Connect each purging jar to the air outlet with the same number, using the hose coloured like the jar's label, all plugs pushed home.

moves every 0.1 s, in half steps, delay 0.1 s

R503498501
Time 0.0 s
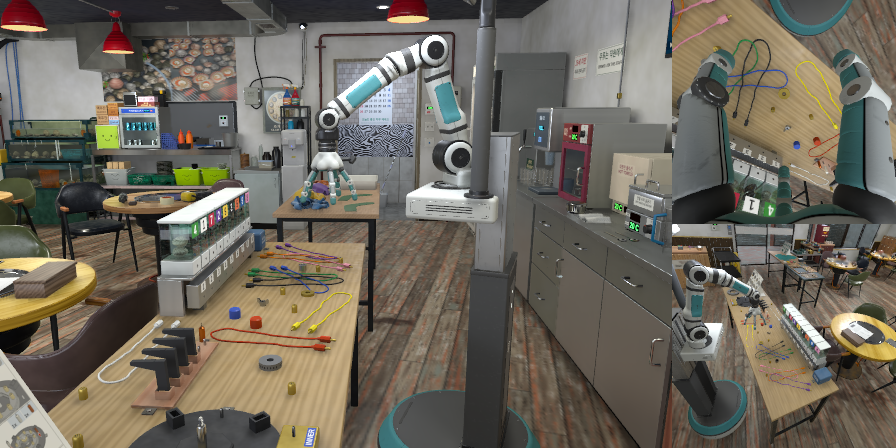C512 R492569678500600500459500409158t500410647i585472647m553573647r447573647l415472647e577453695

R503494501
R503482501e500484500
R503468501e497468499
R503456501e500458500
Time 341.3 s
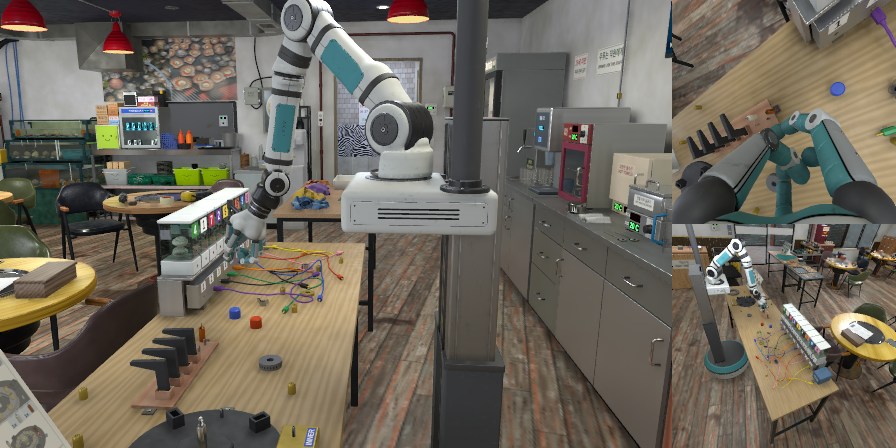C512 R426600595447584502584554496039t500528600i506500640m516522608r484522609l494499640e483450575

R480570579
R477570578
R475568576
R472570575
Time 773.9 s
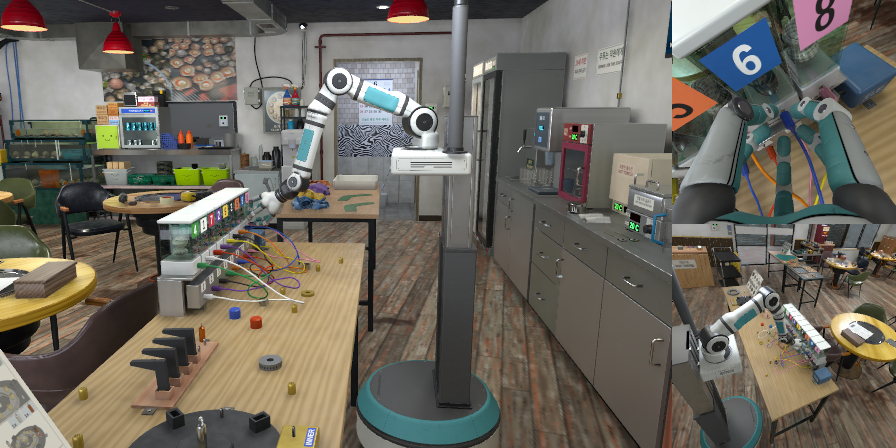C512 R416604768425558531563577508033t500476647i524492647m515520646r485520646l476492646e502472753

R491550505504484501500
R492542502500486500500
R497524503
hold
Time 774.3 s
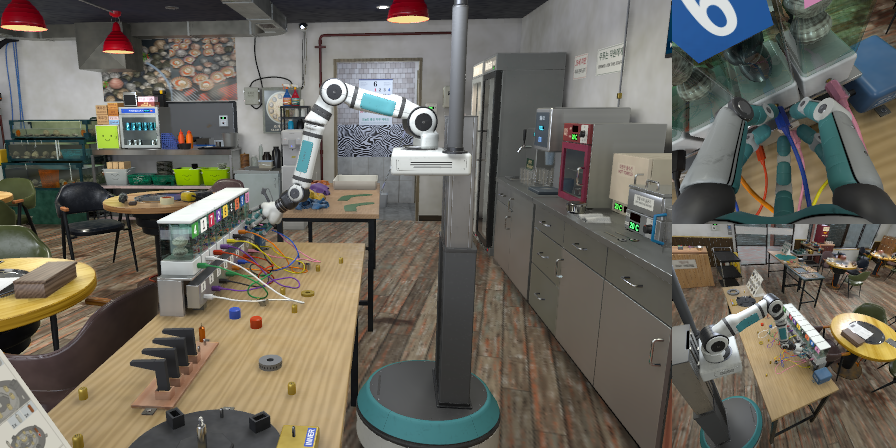C512 R413615769422558523562577517033t500476647i524492647m515520646r486520646l476492646e497482757

hold
hold
R502496501
hold
R505496503502500499500
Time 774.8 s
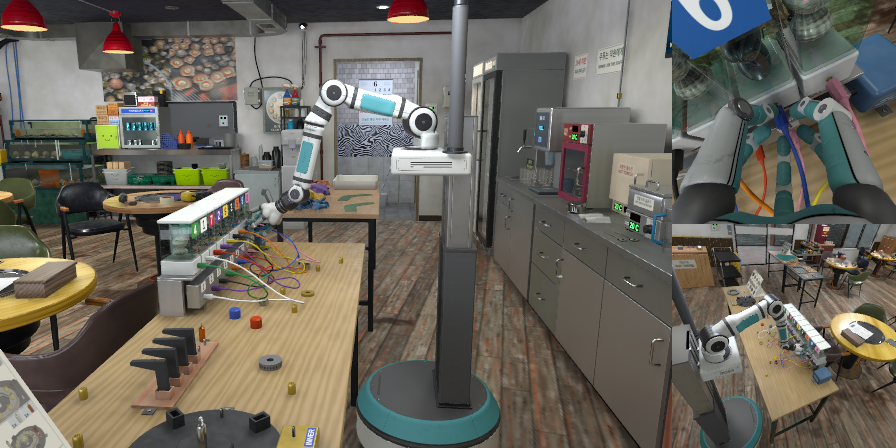C512 R414615769422558523562577517033t500476647i524492647m515520646r486520646l476492646e497482757

hold
R502498501
hold
Ri491503500m494493500r506493500l509503500
Ri486505495m491488495r509488495l513504496
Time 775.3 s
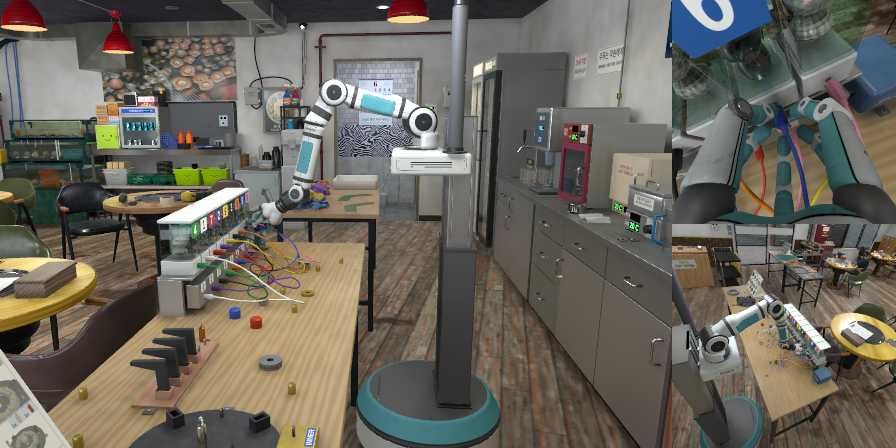C512 R414614769422558524562577517033t500476647i524492647m515520646r486520646l477492646e497482757

Ri484505493m490487494r509487494l515505494
Ri483505490m490486491r510486491l516505491
Ri484505490m491487491r510486490l516506490
Ri484506489m490487489r511486488l517507488
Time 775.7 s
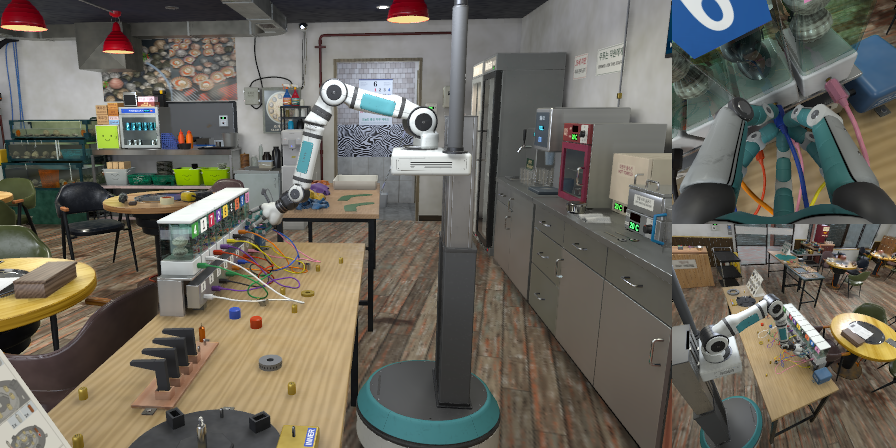C512 R414614769422558524562577517014t500476647i512495644m507508642r493508643l487494644e497482757

Ri484507489r510488489
Rm490489489r510489490
Rr510490490l516508489
Rm490489490
hold
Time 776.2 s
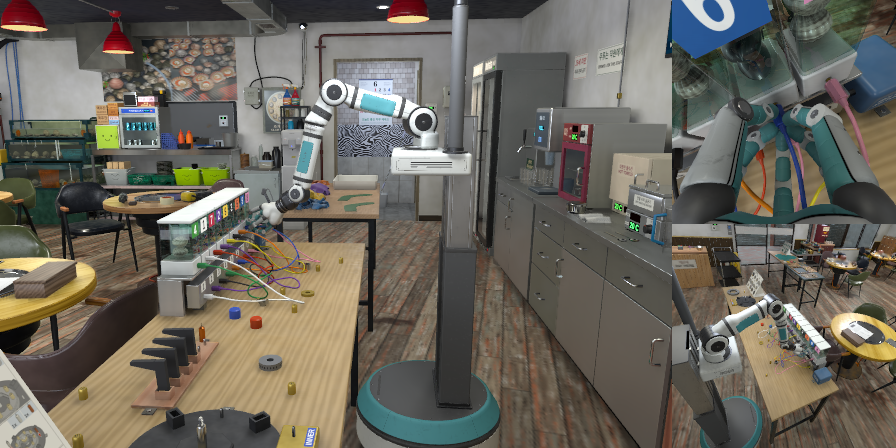C512 R414614769422558524562577517013t500476647i512494643m507507642r493507642l487494644e497482757

hold
R495500504
R489500503
R483498505
R478498504
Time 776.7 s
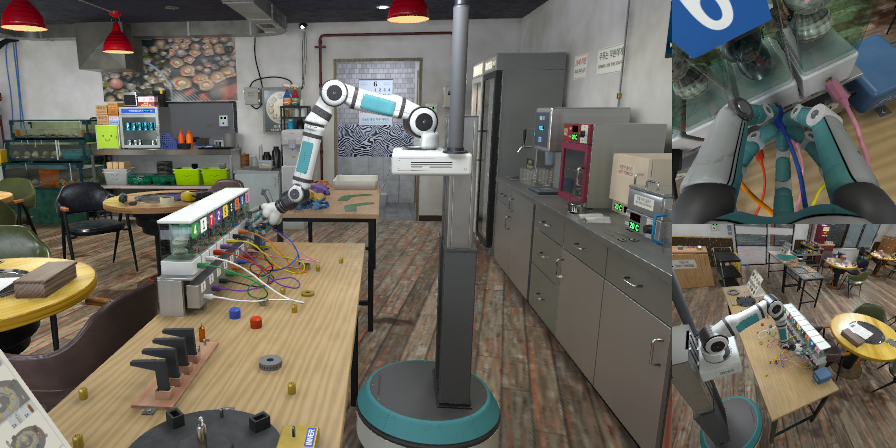C512 R414615769422558524562576517014t500476647i512495643m506507642r493508642l487494644e497483757

R475496506
R470496505
R466496506
R468498505
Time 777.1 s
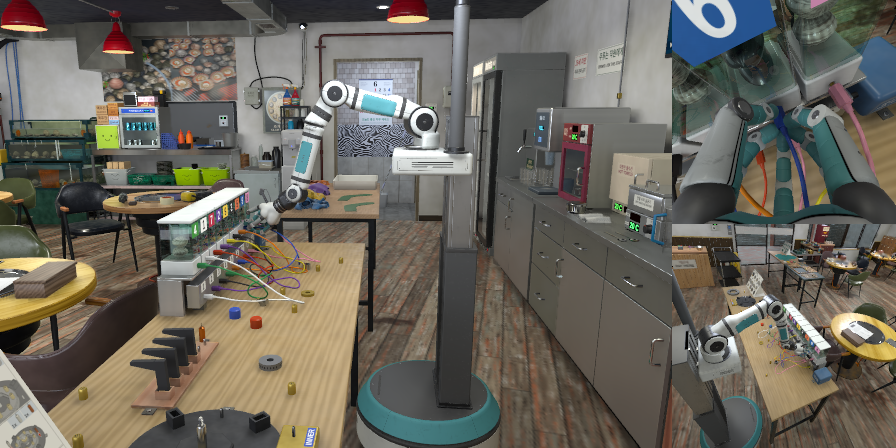C512 R412615769422559524563576517015t500476647i512497643m507509642r493509642l488495643e497484758

hold
hold
hold
R480496504
R489496503
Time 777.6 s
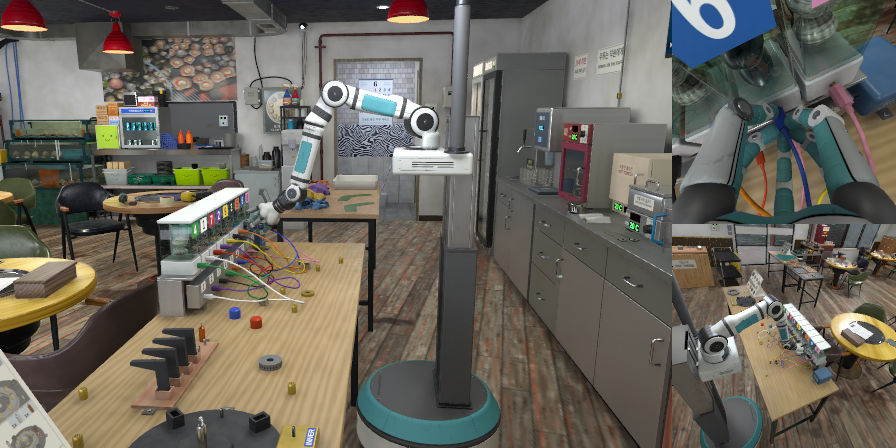C512 R411615769423559524563576517016t500476647i513497643m507509642r493510642l488496642e497484758

R497498503
R502496501
R504496501
R502496501
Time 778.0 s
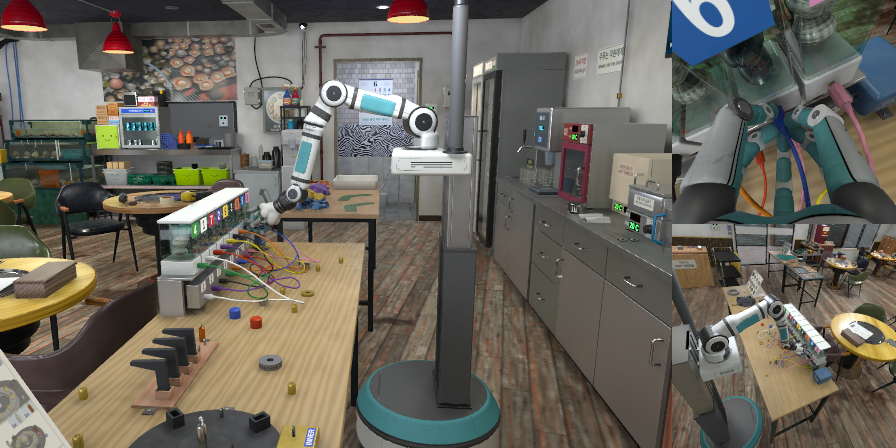C512 R412615769422558524562576517015t500476647i513496643m507508642r493509642l488495643e497483758

hold
hold
Ri509497500m505508500r495507500l491497500
hold
Rm505508500r495508500l491498499
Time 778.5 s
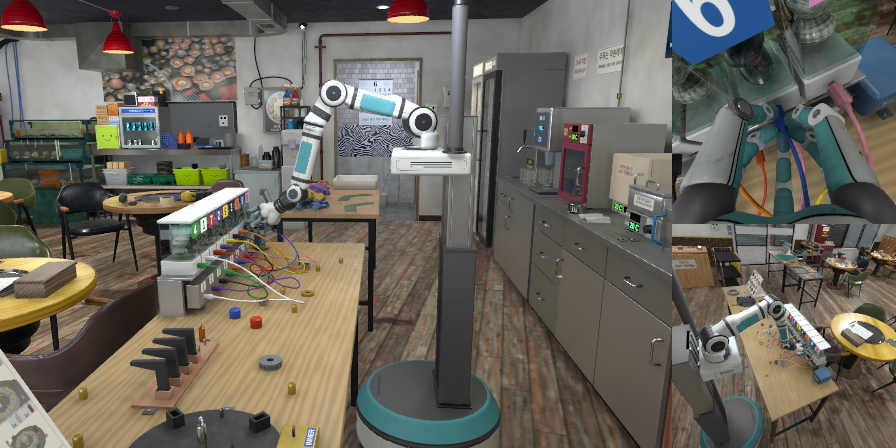C512 R412614769422558524562577517020t500476647i517495642m509512642r491512642l484494642e497483757

Ri509497499m505507499r495508499l491497499
Ri506498502m505507502r495507502l494499502
Ri503499503m503504504r497504504l497500504
Ri499500503m501502504r500501504l501501503
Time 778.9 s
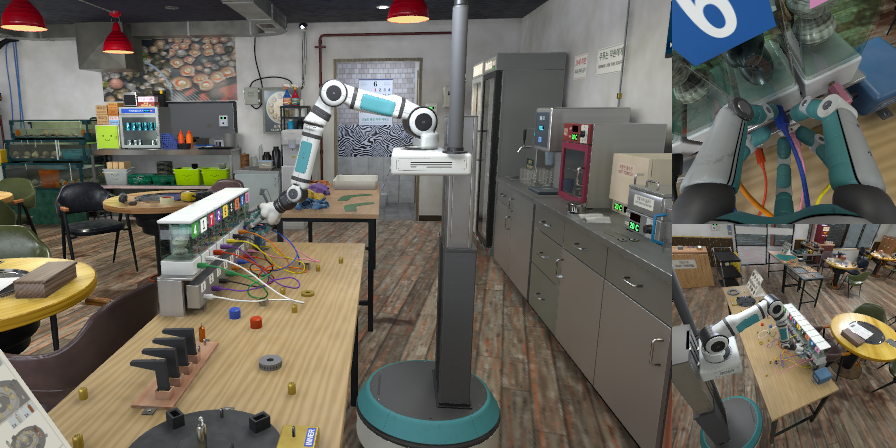C512 R412614769422558524562577517034t500476647i525492644m515520644r485520643l475491644e497483757

Ri498501502r501499503l502501502
Rm499499501
hold
Rl500500501
hold
R502494501
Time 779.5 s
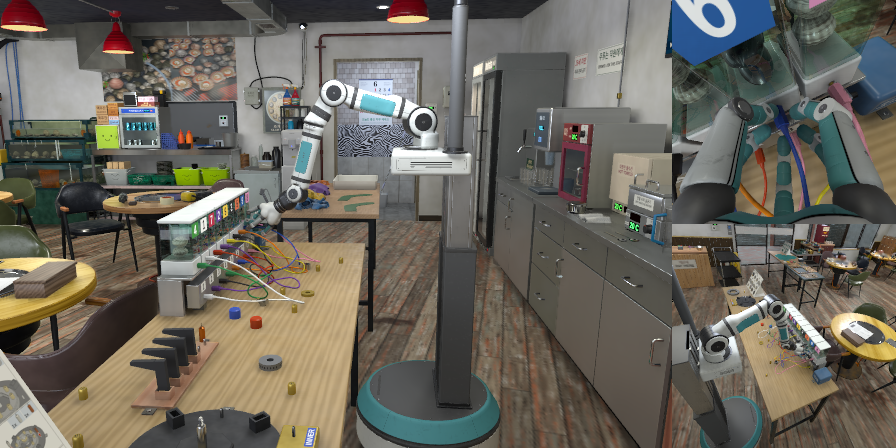C512 R412614769422558524562577517033t500476647i523493646m514520646r486520646l476492647e497483757

R509470501500508500500
R515446500502516501500
R516442504504520501500
R516452518506520498500
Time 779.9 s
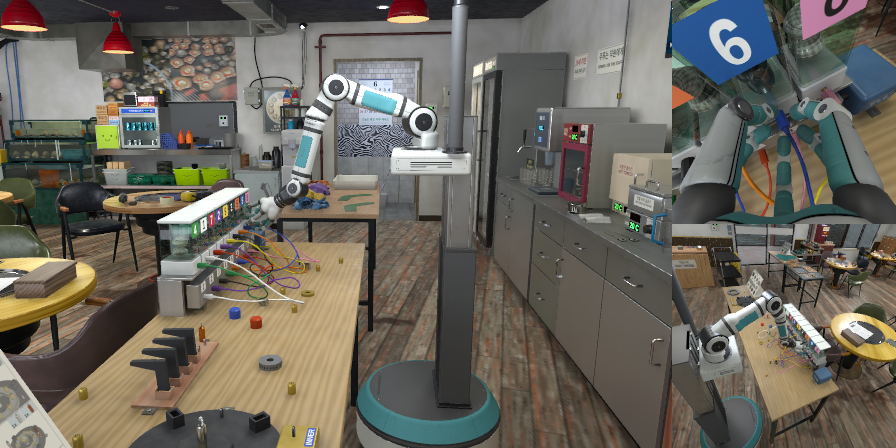C512 R414607769424557530563577513033t500476647i523493646m514520646r486520647l476492647e499478755

R515468548510512497500
R516486573511504497500
R514500579510498499500
R513512569508492500500
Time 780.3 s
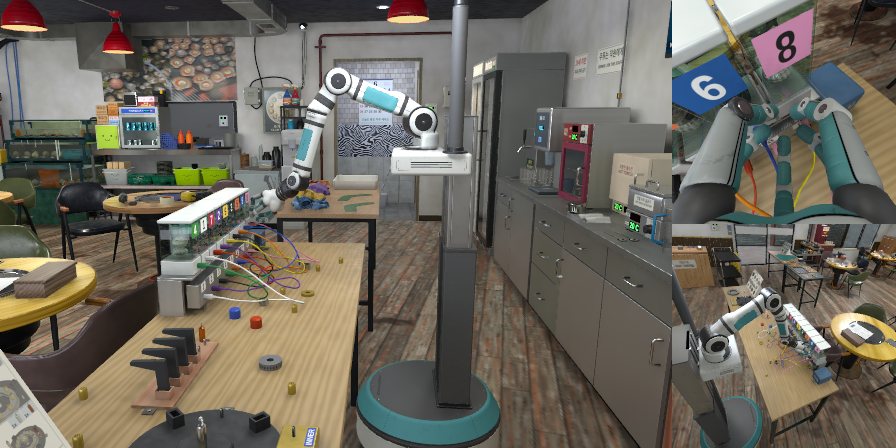C512 R417602780427556540565574514033t500476647i523493646m514520646r486520647l476492647e501472758

R505532543508488498500
R493548519506484498500
R491550505502484501500
R492542502501486502500
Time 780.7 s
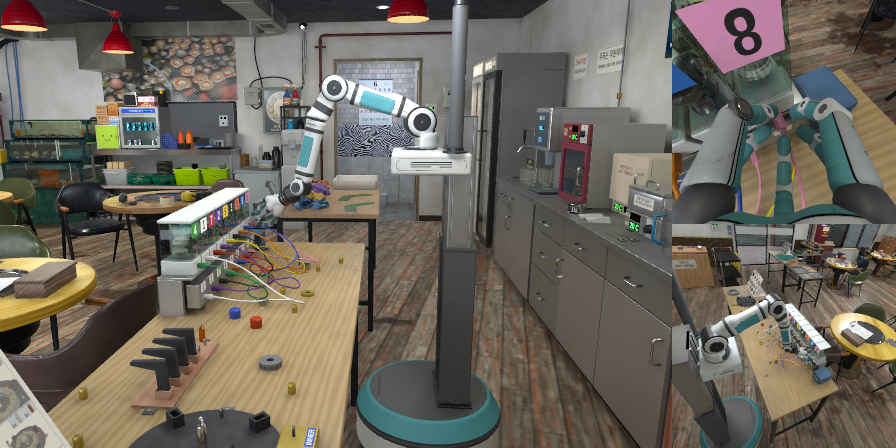C512 R417610788424555535564573524031t500476647i523493646m514520646r488518645l476492647e499478765

R493524504r494505504
Rr489510507
R493504504r486514508
hold
Rr486514508
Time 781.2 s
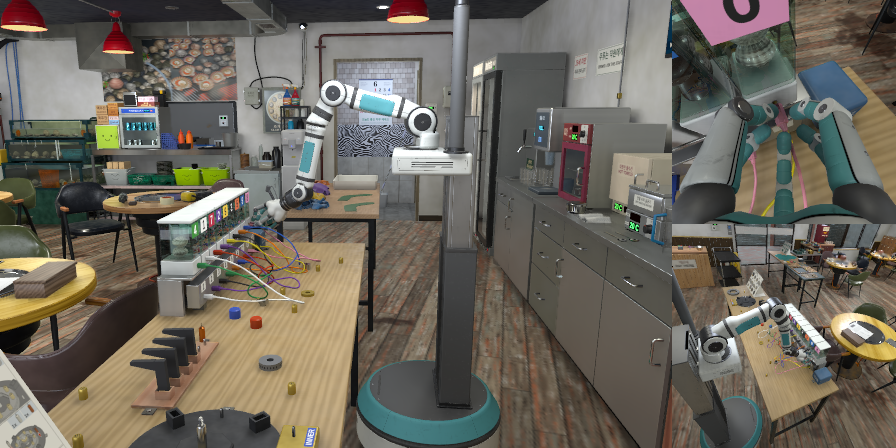C512 R417614788423555531563573527026t500476647i523493646m514520646r492511639l476492647e497483768

R493504504r486514508
Rr487515508
hold
Rr488515508
R490506503r488515508
R487510506r488516508
R485510507r488515508
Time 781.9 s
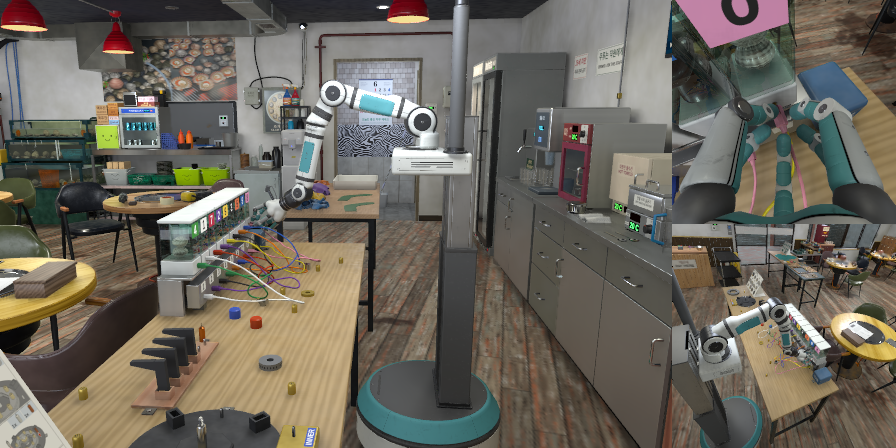C512 R416614788423555531563573527026t500476647i523493646m514520646r491512638l476492647e497483768

Rr489515508
Rr489514508
Rr490513508
Ri498500501m499499500r493507507
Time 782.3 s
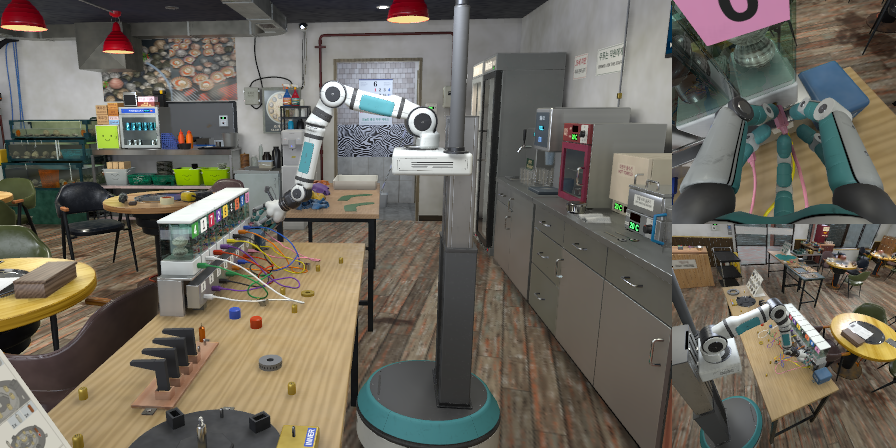C512 R416614788423555531563573527026t500476647i523493646m514520646r492512635l476492647e497484768

R491504505501498502500i491503500m494492500r505492500l509503500
Ri485505494m491488495l515505494
R489500505i484505492m490487493r505492500l516505493
Ri483505491m490486491r504492499l517506491
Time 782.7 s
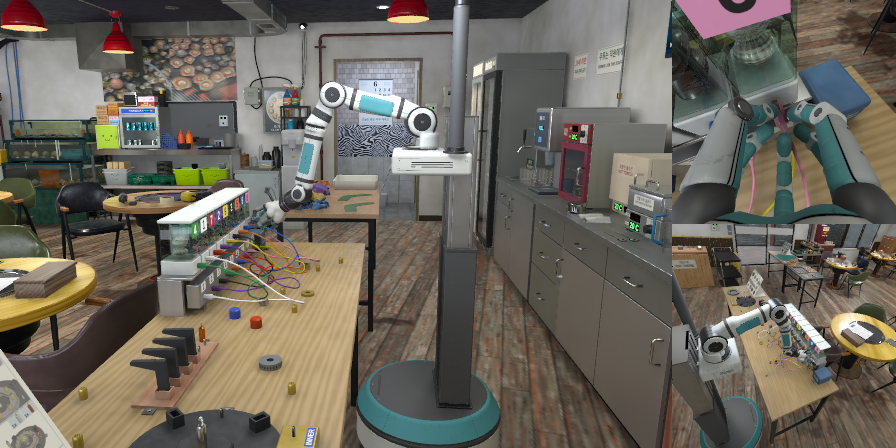C512 R416616788423556531563572528017t500476647i516495646m510514646r496507632l483494646e497484768

Ri484505490m491487491r504491499l516505490
Ri483505488m490488491r503491499l517505488
Rm490487490r503491499
Rm489488490r503490498
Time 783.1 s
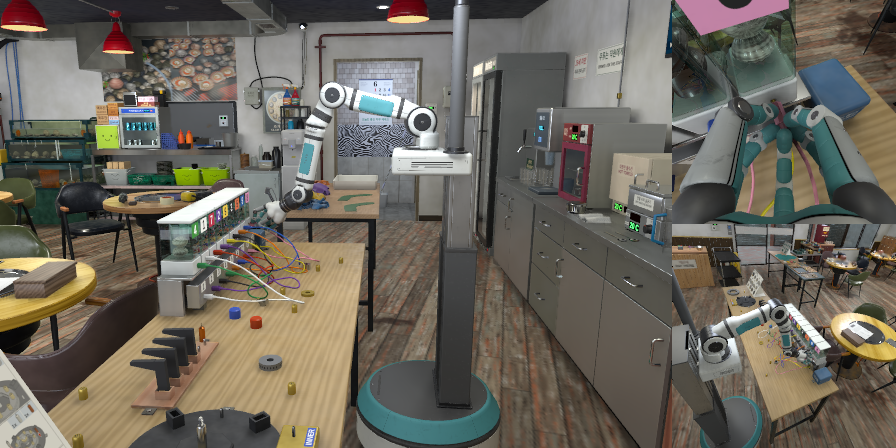C512 R416616788423555531563572528009t500476647i512496644m508508644r499502633l488496644e497484768

Rm489488489r502490498
Rm488487489r502490498
hold
hold
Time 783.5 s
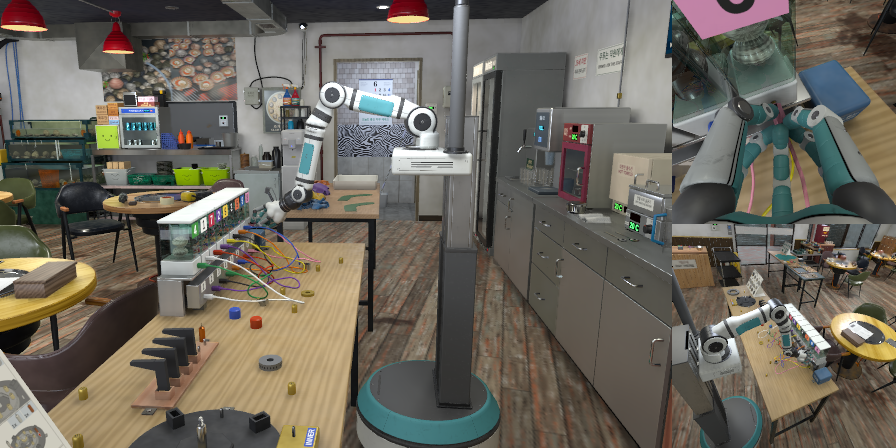C512 R416615788422555531563573528012t500476647i511497642m505508643r500492632l486498643e497484768

hold
hold
hold
hold
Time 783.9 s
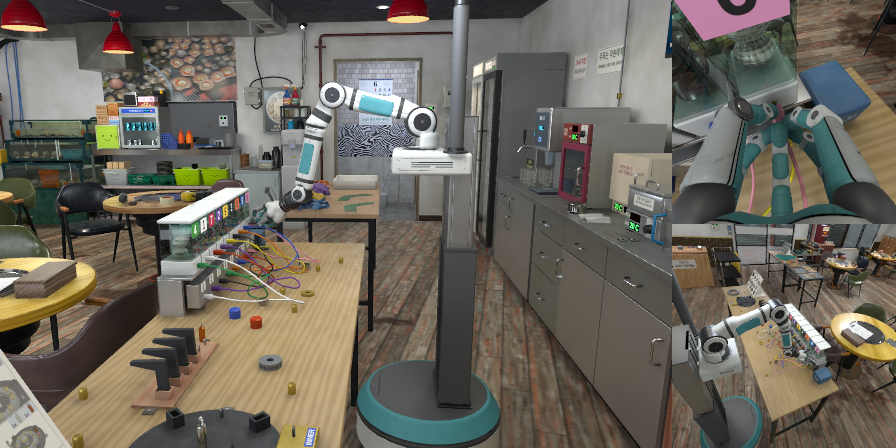C512 R416615788422555531562573528012t500476647i510496641m504508643r501491631l486498644e496484768

hold
hold
R483500505
R476500505
R472500504r504503501
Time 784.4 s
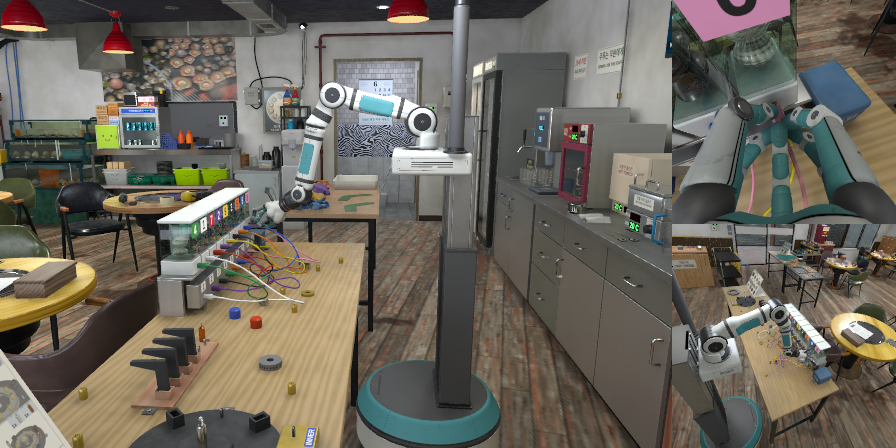C512 R415615788422555531562573528012t500476647i510497641m504508643r501490631l485499643e496485768

R466500506
R464502507
R460500506
R456502505
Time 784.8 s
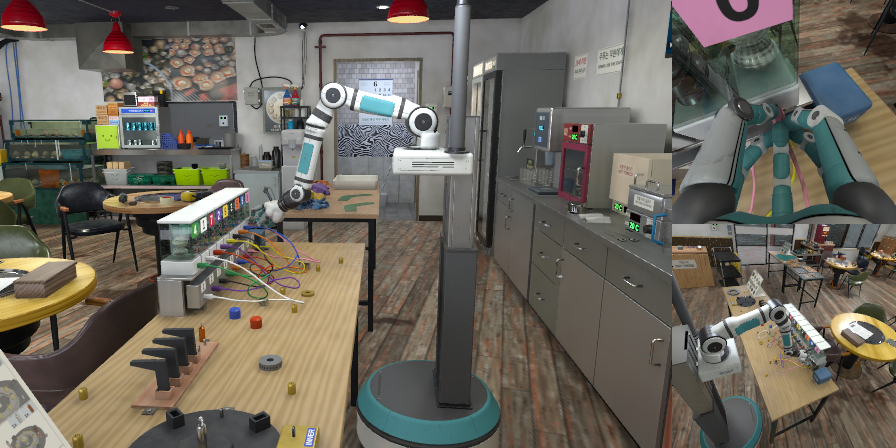C512 R414615788423555531563572528013t500476647i510498641m505509643r502491631l486503642e496485768

R452502506
R452502506
hold
hold
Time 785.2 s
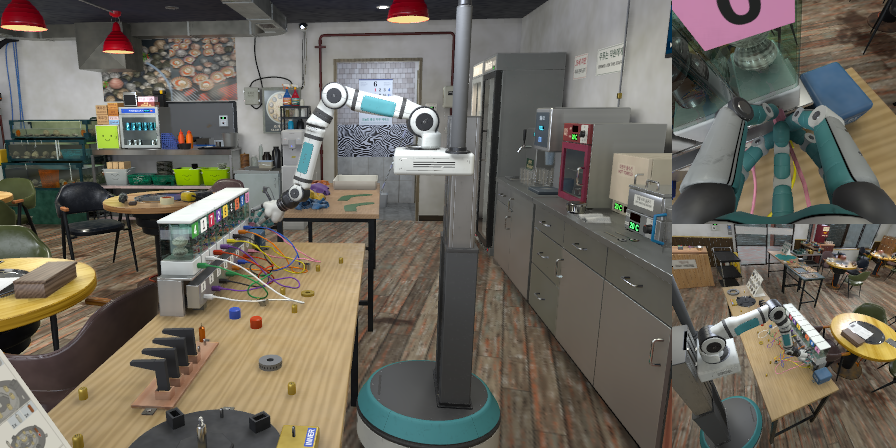C512 R414615788423556531564572528014t500476647i511499641m505511642r503492631l486504641e496485768

R448504507
R444506507
R444506507
Rr501503502
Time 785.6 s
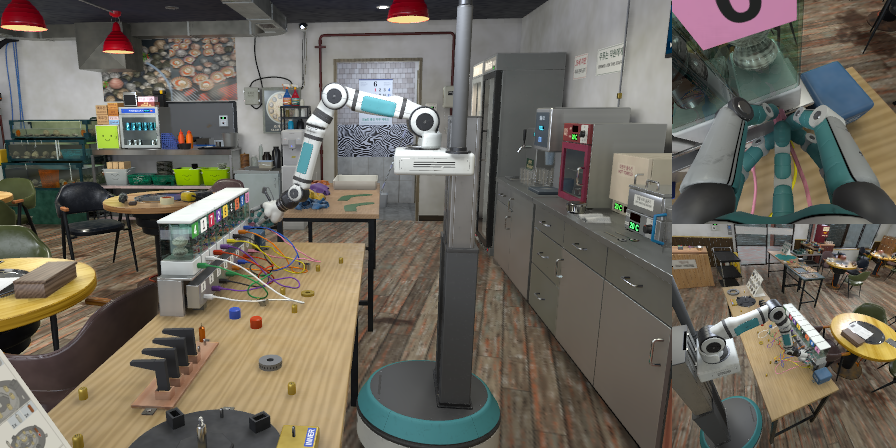C512 R413615788424556531564572527015t500476647i512499641m505511642r504491630l487505639e496486768

Rr502505503
Rr502507504
R448504507r503509505
R458502506r503511506
R469500507r503512507
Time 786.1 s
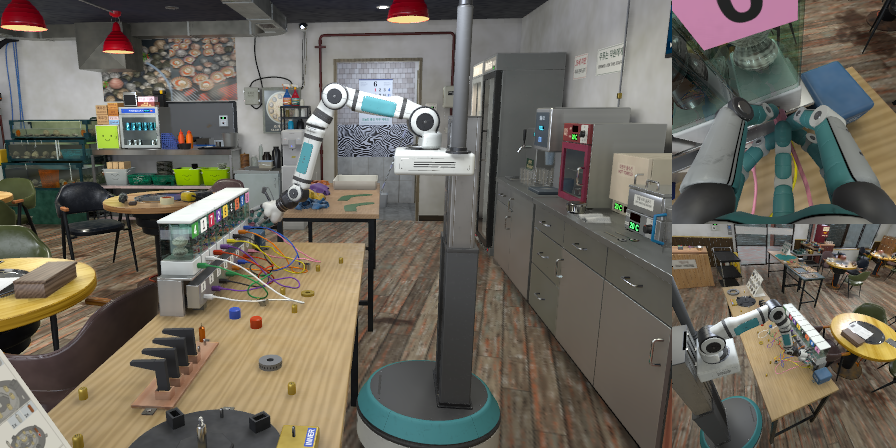C512 R413615788424556532564572527015t500476647i512499641m506512643r505492630l487505639e496486768

R481500506
R491500505
R491502505
Rr499501500
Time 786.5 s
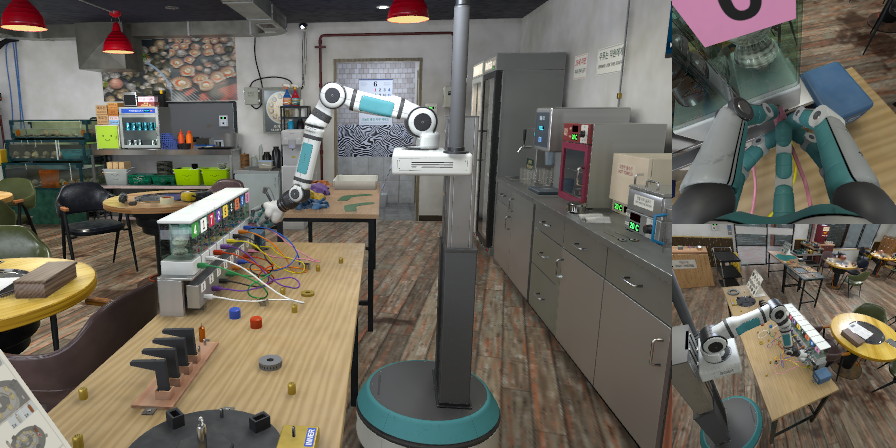C512 R414615788423556531563572528014t500476647i512498642m506510643r505492631l487503641e496485768

hold
hold
hold
Ri509497500m505507500r493512512l491497500
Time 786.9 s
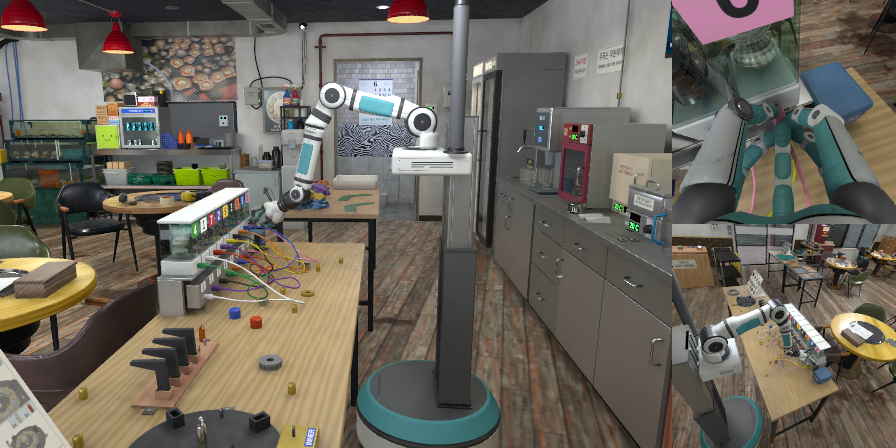C512 R414615788423555531563573528014t500476647i512497642m506509643r505491630l487502641e496485768

Rr492513511l492496500
Ri509498500m506507500l492494500
Ri509497499m506507499r493515511l492494499
Ri508497499m506507499r493517513l491496500
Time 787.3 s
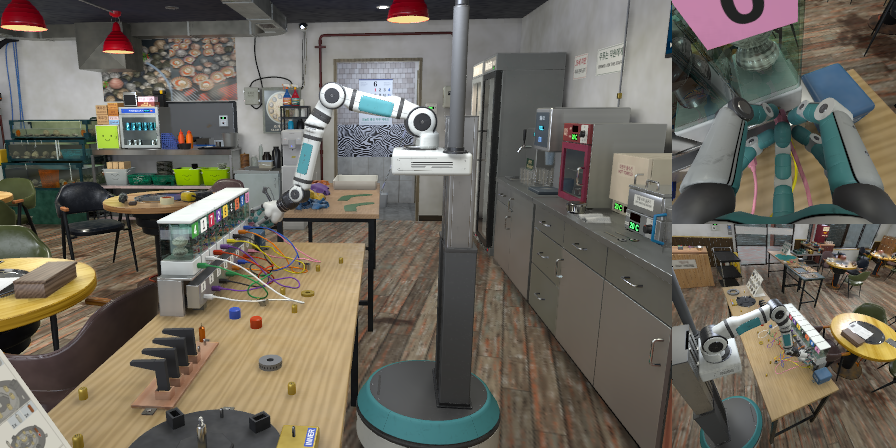C512 R413615788422555531562573528018t500476647i520494642m510515643r504493631l480498640e496485768

Ri506498500m505507500r494518513l493499500
Rm503504501l496500501
Rm501501501r495518512
Rr495519512
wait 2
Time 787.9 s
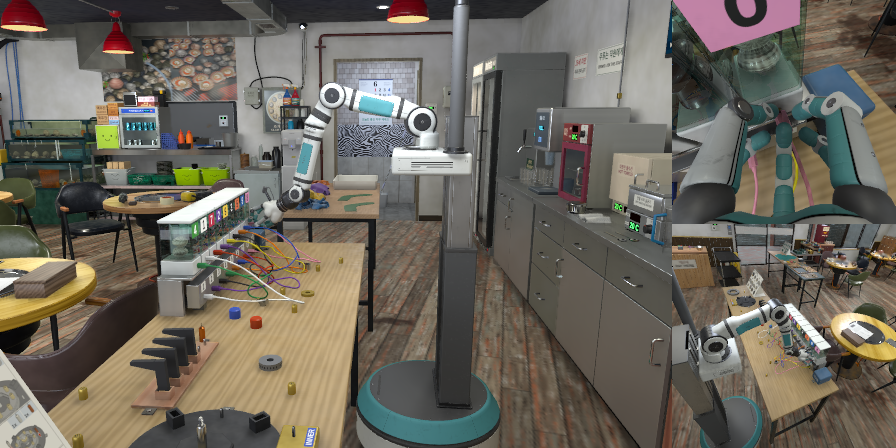C512 R413615788422554531562573528022t500476647i527492642m515522643r504495631l473496640e496485768

R504504507r494518512
R509504508
R508506506r493517512
Rr493517512
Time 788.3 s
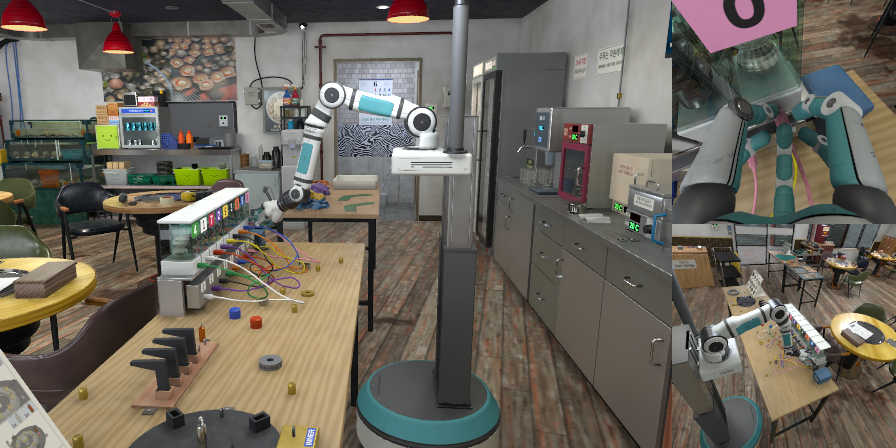C512 R414614788422554531562573528021t500476647i527492642m515522643r503496632l473496640e496484768

Rr492517512
hold
R504506505i491502501m495492501r497506507l510498501
Rr499502504
Ri491502501m494492500r503497500l510499501
Ri490503499m492490497r505496499l509502500
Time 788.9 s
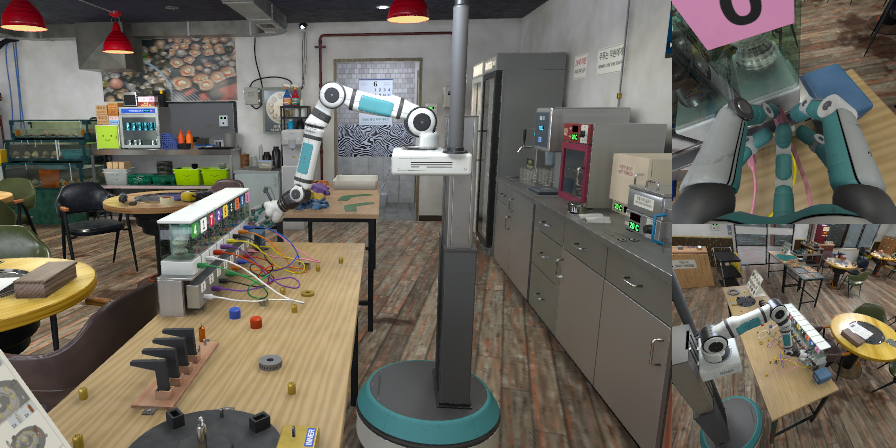C512 R414615788422555531562573528018t500476647i522493643m513517644r503495632l479494642e496484768

Ri489504498m492489495r506497499l510503499
Ri488504496m492489494r505500500l511504498
Ri487504495m492488493r504503500l511504496
Rt500500499i486504493m492488492r500504500l512504495
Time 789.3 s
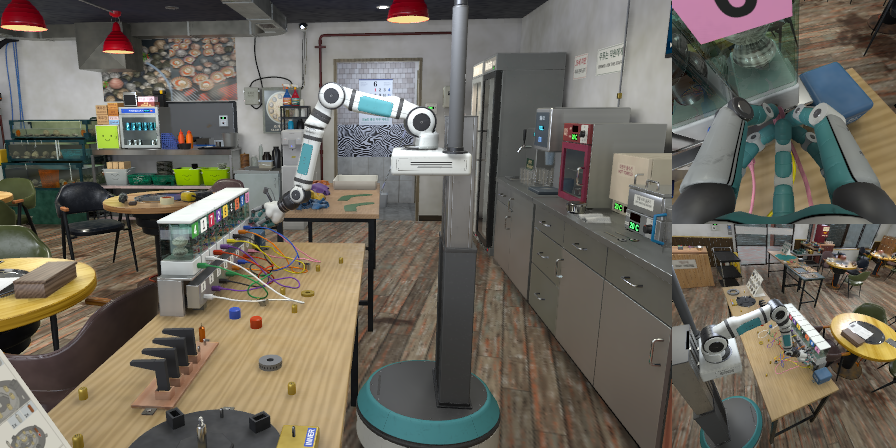C512 R414616789422555531562573528016t500476647i514496643m507510643r507490631l486495643e496485768

Rr498504501l513505494
Rr498503501l514505493
hold
Rt500500501i488503493
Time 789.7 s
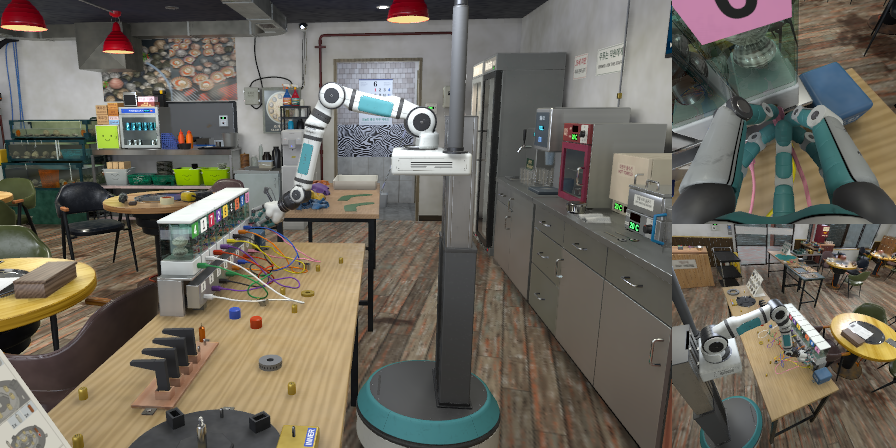C512 R414615789422555531562573528015t500476647i512496644m506510643r506491630l486496645e496485768

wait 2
R501500502498502501500
R499500502498504499500
R495500504
R489500503
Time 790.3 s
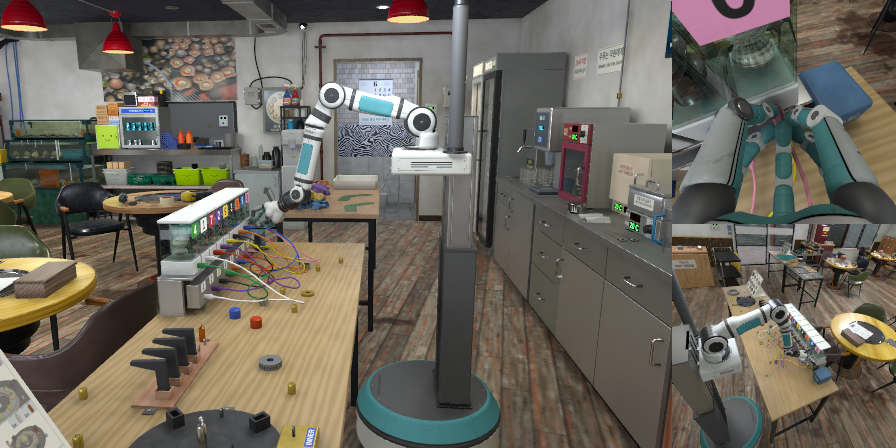C512 R414615789423555531563573527015t500476647i512496644m506509643r506491630l486496645e496485768

R483500505
R478500504
R475500506r499502502
R468500505
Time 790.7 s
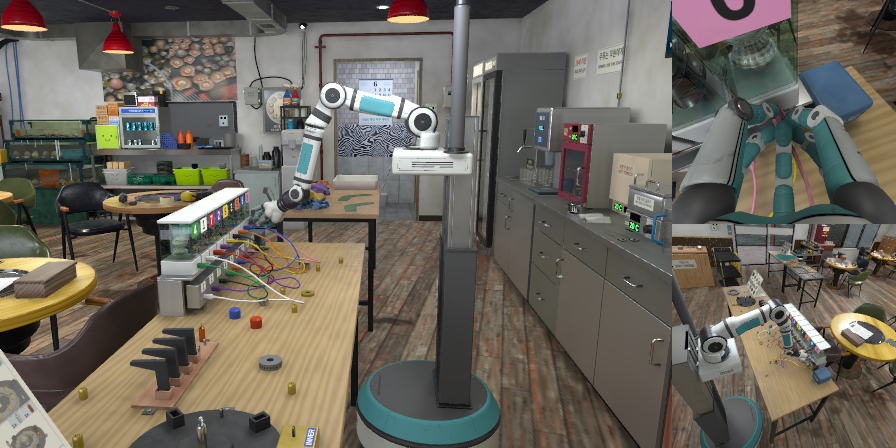C512 R414615789423556531564572526015t500476647i512497643m506511643r506492630l486497644e496485768

R464500507
R460502506r498503503
Rr497505504
Rr497507505
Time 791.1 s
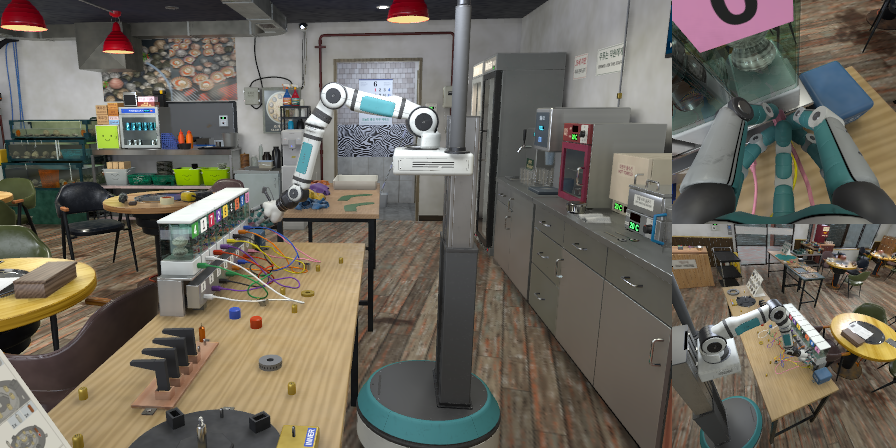C512 R413615789424556532564572526016t500476647i512499643m506513643r506491630l486499643e496485768

hold
R464502507
hold
R461504503
R459506502r499502503
Rr499502505
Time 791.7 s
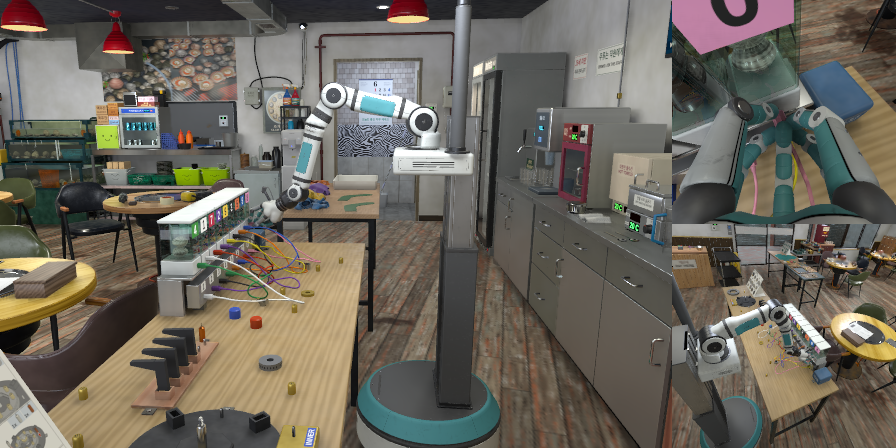C512 R413615789424557532564572526016t500476647i512500642m506513643r506492629l486500643e496485768

Rr498503506
Rr497505507
Rt500501499r496508509
R461504503t500501498r494511510
R472502504
R485502505
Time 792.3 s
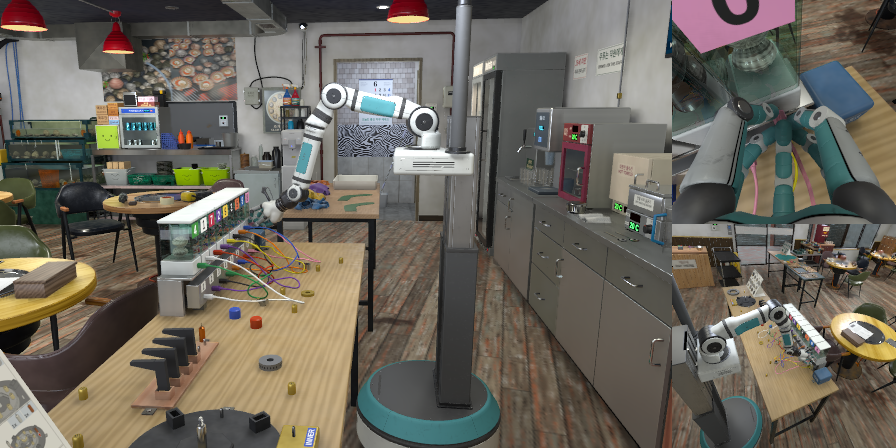C512 R413615788424557532564572526017t500476646i513500643m506513643r506491630l487499643e496486768

R497502503
R504502501t500499502r499503501
R502502501r499504500
Ri487502493r500505500l514504492
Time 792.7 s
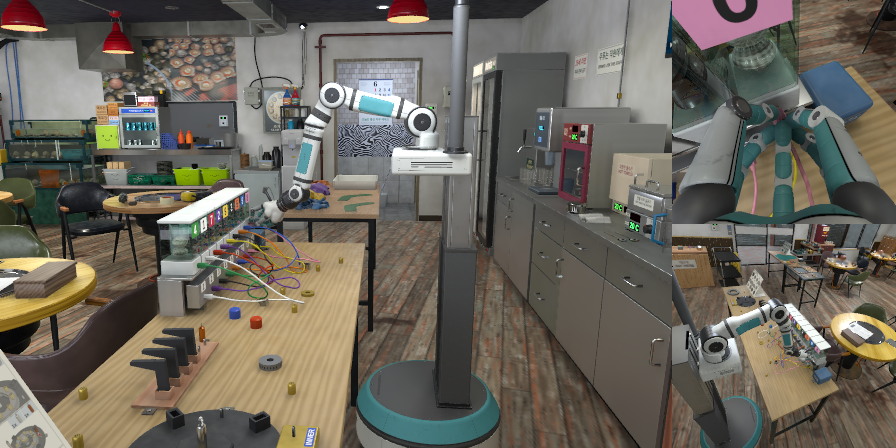C512 R414615788423556532563573526014t500476646i513497644m506511643r505492631l486497645e496484768

Ri487503492m493488492r500507502
Rm493489492r500507504
Ri504498499m502502498r496509510l498499498
Ri509497500m506507500r492512510l491497500
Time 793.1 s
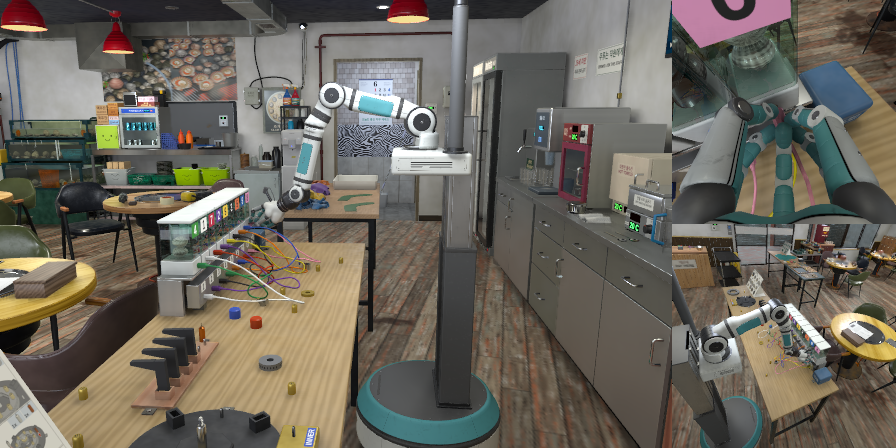C512 R414615789423555531563573526014t500476647i513497644m506510643r505493629l486497645e496485768

Rm506507500r491512511
Ri509497499m505508499r490512511l491497499
Ri509497499m505508499r489513512l492497499
Ri506498499m505507498r489514512l496498500
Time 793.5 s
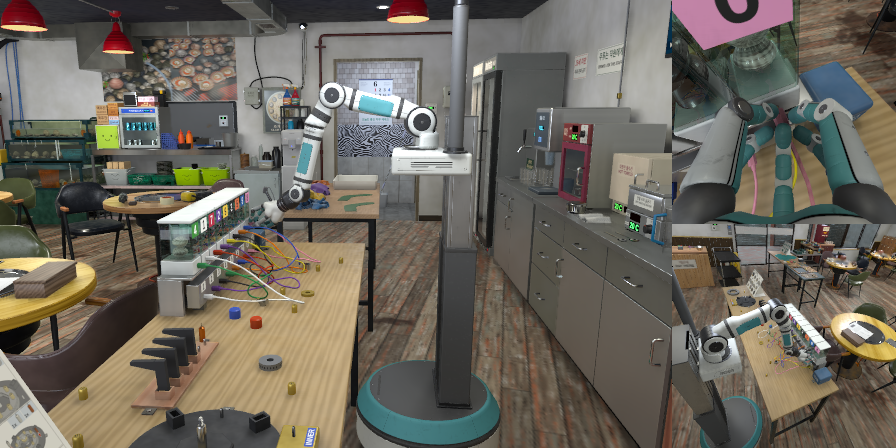C512 R414615788423555531563573526018t500476647i521494643m512517643r503495631l478494644e496484768

Ri503499500m503504499l498499501
Rr490515512
Rr491516512
Rr492516512
Rr493517512
Rr493517512
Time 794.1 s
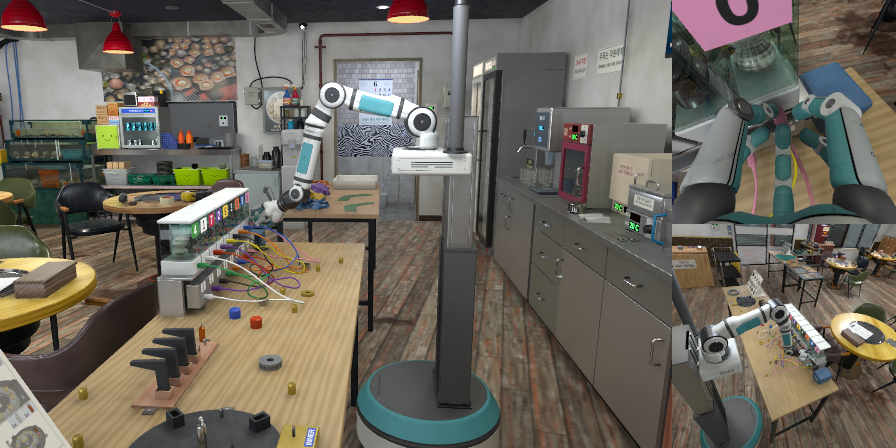C512 R414615788423555531563573527022t500476647i527492642m515523641r502496632l474493644e496484768

Rr493517512
hold
Rr492517512
Rr491516512
R501506504r490515512
R507506504
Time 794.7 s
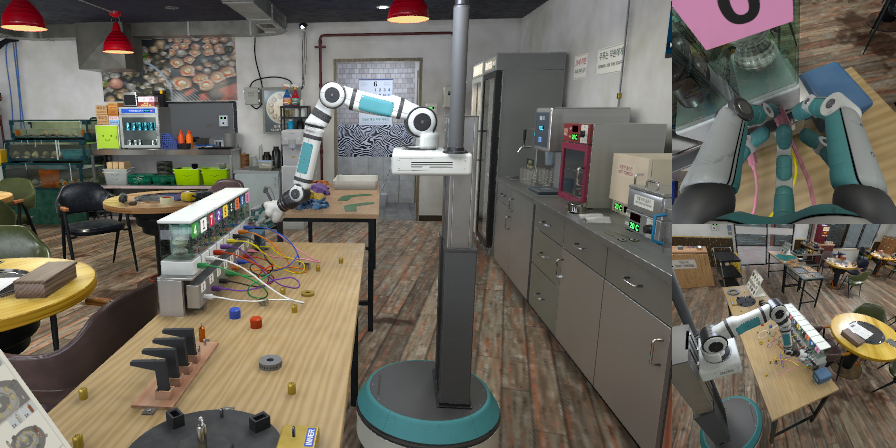C512 R414615788423555531563573527021t500476647i527492642m515523641r502497633l474493644e497484768

R512506505r489515512
R509504503
Rr492517511
R505504503r494518511
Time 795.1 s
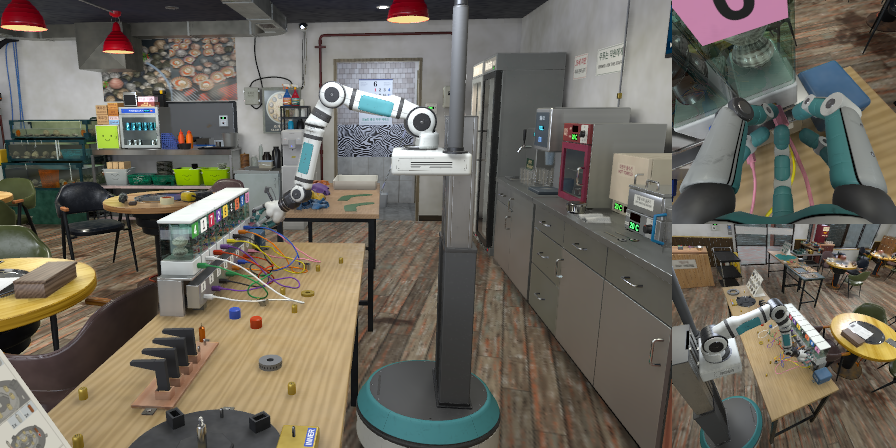C512 R415615788423555531563573527021t500476647i527492642m515523641r499498634l474493644e497484768

Rr496520511
Rr497521511
Rr497521511
Ri491502501m496492501r502507506l509502501
Rr502501503
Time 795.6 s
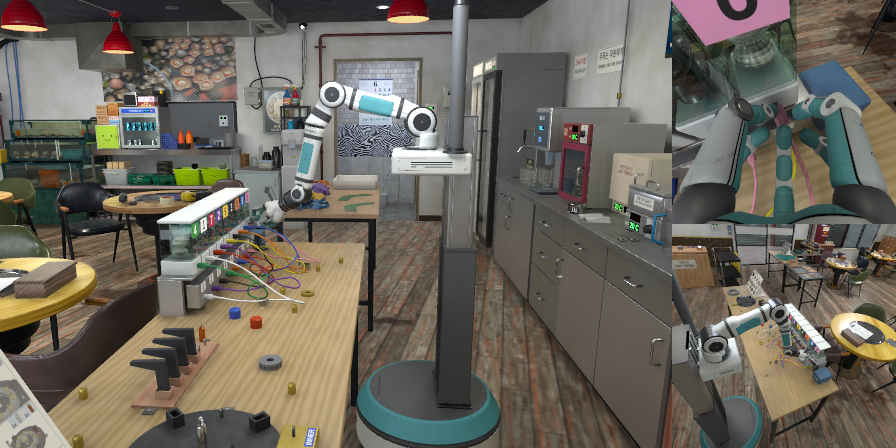C512 R415615788423555531563573527019t500476647i526492642m515523641r501499634l474493644e497484768

Ri491502501m495492501r506493497l511503498
Ri489503498m495492501r506492496l514504495
Ri488504497m494492499r506492494l514504494
Rt500500499i487504495m493491497l513504494
